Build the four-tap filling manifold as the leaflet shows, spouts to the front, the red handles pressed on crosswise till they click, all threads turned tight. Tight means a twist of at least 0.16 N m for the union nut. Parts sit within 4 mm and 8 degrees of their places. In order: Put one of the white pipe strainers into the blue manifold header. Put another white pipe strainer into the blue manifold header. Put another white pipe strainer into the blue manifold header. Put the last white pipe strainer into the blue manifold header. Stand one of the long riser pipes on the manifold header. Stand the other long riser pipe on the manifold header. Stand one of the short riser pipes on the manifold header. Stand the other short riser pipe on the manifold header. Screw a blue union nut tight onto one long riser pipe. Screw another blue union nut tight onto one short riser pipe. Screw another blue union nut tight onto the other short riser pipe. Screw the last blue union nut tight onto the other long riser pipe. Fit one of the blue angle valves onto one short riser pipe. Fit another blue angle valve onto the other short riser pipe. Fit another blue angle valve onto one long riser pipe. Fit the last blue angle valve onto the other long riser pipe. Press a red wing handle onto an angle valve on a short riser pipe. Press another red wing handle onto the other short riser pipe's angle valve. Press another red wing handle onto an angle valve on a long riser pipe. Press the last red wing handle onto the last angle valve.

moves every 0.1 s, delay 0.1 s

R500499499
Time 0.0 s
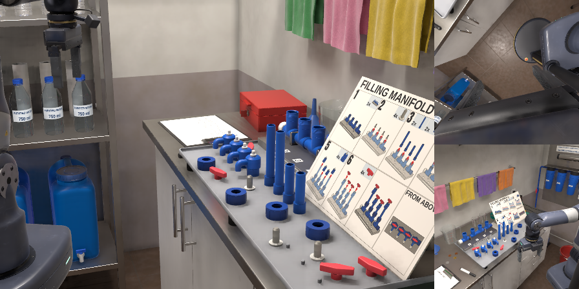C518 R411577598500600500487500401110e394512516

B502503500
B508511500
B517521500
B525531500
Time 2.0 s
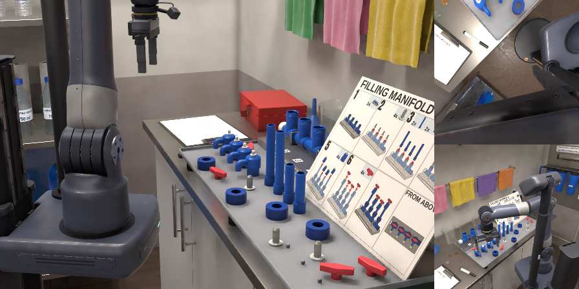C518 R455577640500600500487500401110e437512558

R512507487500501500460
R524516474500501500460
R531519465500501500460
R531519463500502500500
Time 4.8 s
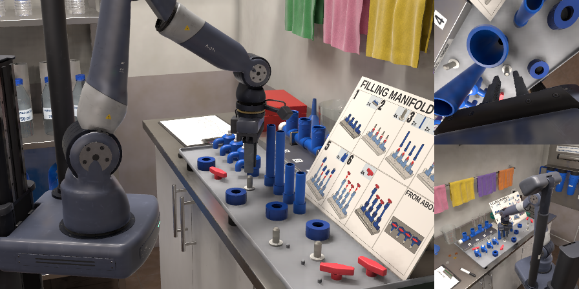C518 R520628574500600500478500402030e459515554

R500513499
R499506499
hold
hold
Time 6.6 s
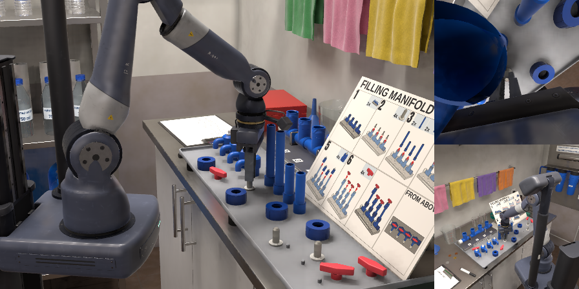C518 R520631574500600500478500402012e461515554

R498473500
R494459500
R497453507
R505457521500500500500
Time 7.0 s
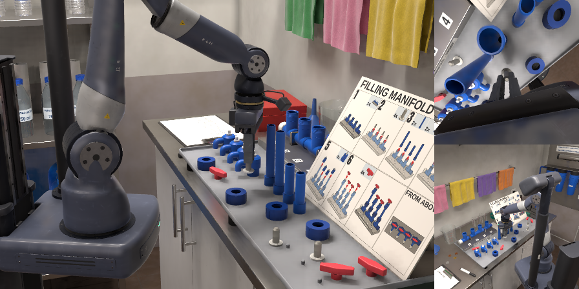C518 R519615575500600500478500402012e451512551

R514465535
R520475543
R524482547
R525487548
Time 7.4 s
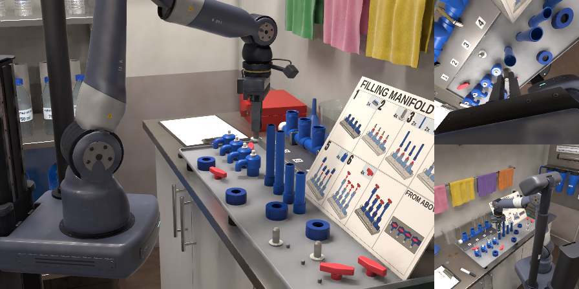C518 R527603593500600499478499402012e457514557

R524491548
R524494549
R524496549
R524497549
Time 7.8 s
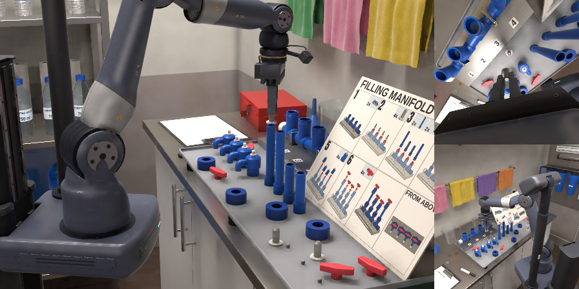C518 R538600614500600499478499402012e470521569

R523497550
R522498549
R521500549
R520501548
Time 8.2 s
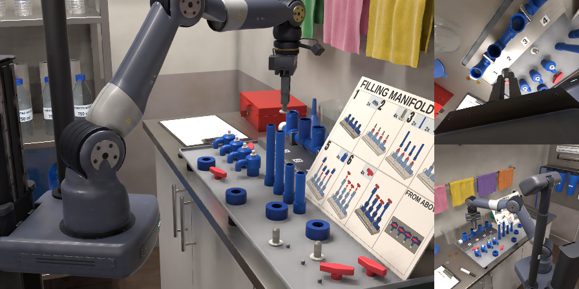C518 R548599635500600499478499402012e482534583

R517503542
R512506533
R506506520
R502503508
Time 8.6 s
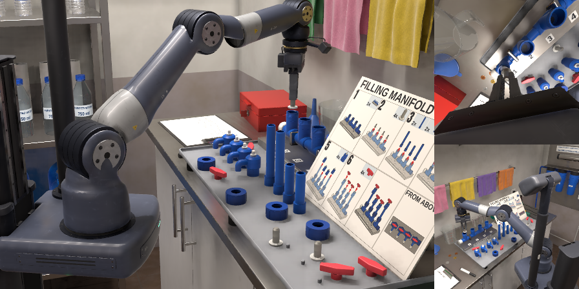C518 R554602650500600499478499402012e491550595

hold
hold
R499499499
R498500499
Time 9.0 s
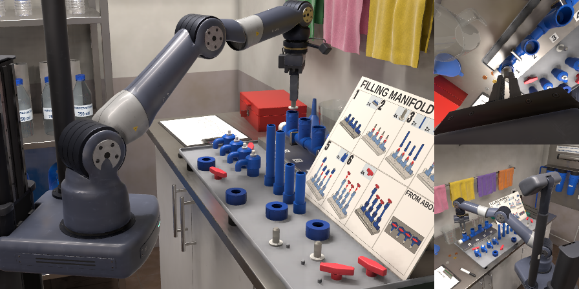C518 R554602651500600500478500402012e491550595

R496503498501499500500
R496506497
R499507497
R501508498
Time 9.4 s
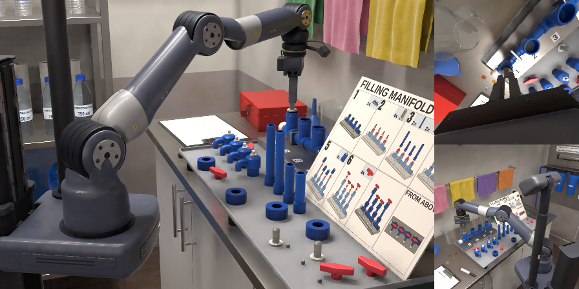C518 R553604650500600501479501402012e490548594

R499510499
R498511499
R498511499
R499508499
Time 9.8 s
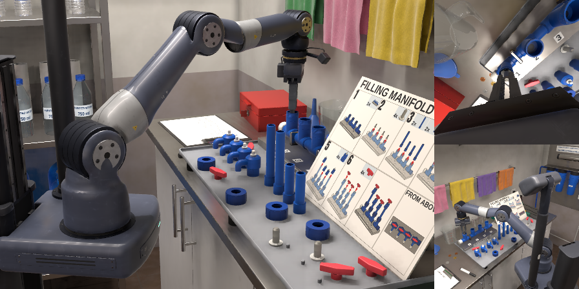C518 R553609650500600501479501402012e490548594

R499503499
hold
hold
R499500499500500500518
hold
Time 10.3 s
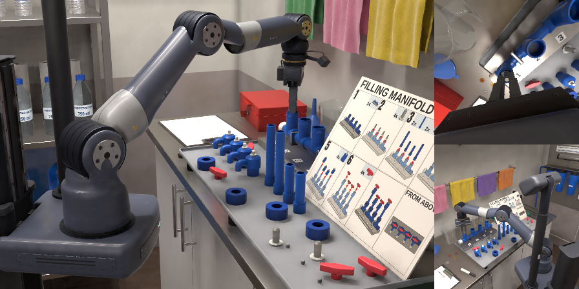C518 R553610650500600500479500402012e490548594

hold
hold
R499495499
R499487499
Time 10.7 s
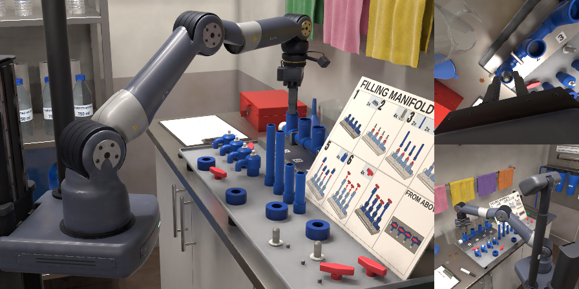C518 R553610650500600500479500402030e490548594

R496482490
R492482474
R489486460500499500500
R488493454500497500500
